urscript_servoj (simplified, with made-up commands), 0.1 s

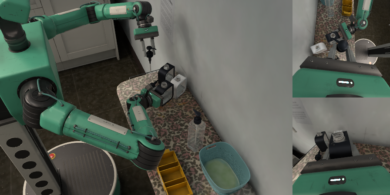R joints 70 38 -109 114 -28 -57 -73, 617 -54 850, 89 41 -21, 42 -91 0, 50. L joints 73 35 -61 99 -77 78 143, 577 41 1024, -10 -64 -76, -99 14 1, 31. Torso joints 594. Base. Camera 235 -1018 1882, 19 67 -72, 94 -34 -6
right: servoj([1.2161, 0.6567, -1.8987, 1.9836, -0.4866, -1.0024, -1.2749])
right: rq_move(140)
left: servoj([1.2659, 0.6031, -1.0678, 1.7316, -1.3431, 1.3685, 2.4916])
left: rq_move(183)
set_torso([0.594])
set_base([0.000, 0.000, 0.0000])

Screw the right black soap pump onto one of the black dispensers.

right: servoj([1.1912, 0.6363, -1.9008, 2.0249, -0.5076, -1.0488, -1.2955])
right: rq_move(163)
left: servoj([1.2868, 0.5043, -1.1000, 1.6876, -1.3890, 1.3378, 2.5399])
left: rq_move(255)
set_base([0.000, 0.000, -0.0002])
